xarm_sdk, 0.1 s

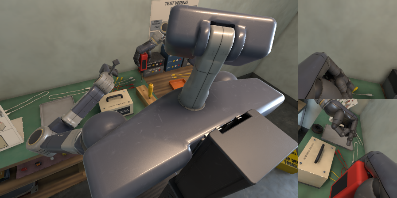R 538 -128 287, -8 15 -99, 26 96 12, 36, tips 6 14 123, 20 63 126, 6 66 127, -14 55 122, -28 56 109. L 549 28 272, 38 -71 -59, -92 -35 -17, 0, tips 21 -44 80, 18 -48 125, 6 -43 74, -10 -40 66, -22 -39 59. Base. Camera -118 230 789, 57 -38 -73, -48 -87 8
right.set_servo_cartesian([537.9, -128.4, 287.0, 173.1, -6.8, 165.4])
right.set_gripper_position(315)
right.move_thumb(5.8, 14.2, 123.2)
right.move_index(20.3, 63.0, 126.2)
right.move_middle(5.5, 66.5, 127.3)
right.move_ring(-13.6, 55.5, 121.7)
right.move_little(-27.7, 56.4, 109.3)
left.set_servo_cartesian([549.4, 27.6, 272.2, -163.5, -52.2, -82.2])
left.set_gripper_position(0)
left.move_thumb(21.4, -43.8, 80.3)
left.move_index(17.6, -47.7, 124.5)
left.move_middle(6.1, -43.4, 74.2)
left.move_ring(-9.8, -40.3, 66.0)
left.move_little(-22.2, -38.8, 59.5)
base.move(0.0, 0.0, 0.0)

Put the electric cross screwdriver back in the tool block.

right.set_servo_cartesian([529.9, -152.0, 268.5, 172.9, -7.3, 168.6])
right.set_gripper_position(180)
right.move_thumb(12.7, 49.3, 115.0)
right.move_index(19.7, 42.2, 118.0)
right.move_middle(4.6, 51.8, 121.7)
right.move_ring(-13.5, 54.9, 121.6)
left.set_servo_cartesian([530.5, 73.2, 266.5, -166.0, -45.5, -82.3])
left.move_thumb(22.0, -44.7, 81.2)
left.move_index(16.9, -48.1, 124.2)
left.move_middle(6.1, -43.4, 74.1)
left.move_ring(-9.8, -40.2, 66.2)
left.move_little(-22.4, -39.0, 59.6)
